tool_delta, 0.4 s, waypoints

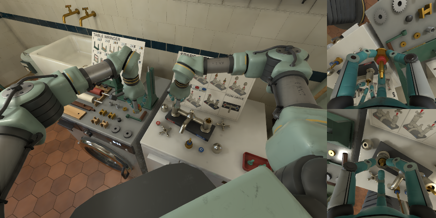R 69 504 490, -5 97 24, 81 18 -56, 28, tips 0 -23 146, 19 10 146, -18 10 146. L -122 480 429, 0 100 0, -93 0 38, 24, tips 0 20 147, 18 -10 146, -18 -10 147. Base. Head -22 49. Camera 1485, 0 75 66, 100 0 0

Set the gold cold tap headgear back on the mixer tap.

R459556460492491468522t500491501i510506500m491506500 L500500499500500500485t499484493i484510491m519513489 B500500500 E500500
